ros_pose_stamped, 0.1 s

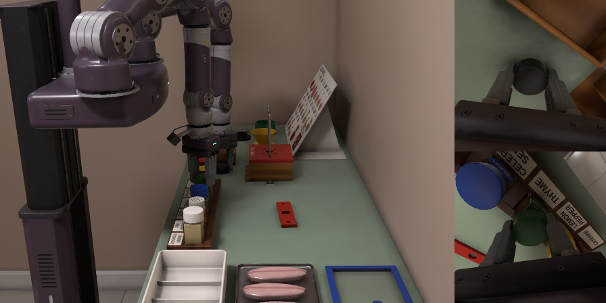R 225 92 105, 0 0 -100, -80 59 0, 46. L 261 433 15, 0 -1 -100, 93 36 -1, 46. Base. Camera 356 -1360 649, -4 95 -31, 100 3 -3
right_pose: {position: {x: 0.2250, y: 0.0923, z: 0.1046}, orientation: {x: -0.450, y: 0.893, z: -0.001, w: 0.000}}
right_gripper: {position: 0.0458}
left_pose: {position: {x: 0.2607, y: 0.4328, z: 0.0152}, orientation: {x: 0.565, y: 0.825, z: -0.004, w: 0.001}}
left_gripper: {position: 0.0456}
base: {forward: 0.0000, left: 0.0000, turn_left: 0.000}

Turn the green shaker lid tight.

right_pose: {position: {x: 0.2251, y: 0.0932, z: 0.1040}, orientation: {x: -0.208, y: 0.978, z: -0.002, w: 0.000}}
right_gripper: {position: 0.0419}
left_pose: {position: {x: 0.2608, y: 0.4333, z: 0.0141}, orientation: {x: 0.565, y: 0.825, z: -0.003, w: 0.002}}
left_gripper: {position: 0.0378}
base: {forward: 0.0000, left: -0.0001, turn_left: 0.000}
